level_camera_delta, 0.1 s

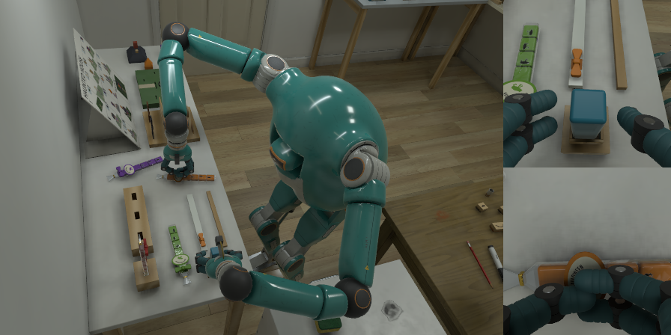R -136 1019 871, 0 100 0, 100 -1 9, 0, tips 0 -3 127, 12 0 128, -12 0 128. L 9 954 531, -20 71 68, 96 -1 29, 47, tips 0 33 145, 12 -31 147, -12 -31 146. Base. Camera 1040, 8 74 67, 99 -11 0

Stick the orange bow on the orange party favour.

Rt500503498i500499499m500499499 L505482482500500500501t500501500i500500500m500499500
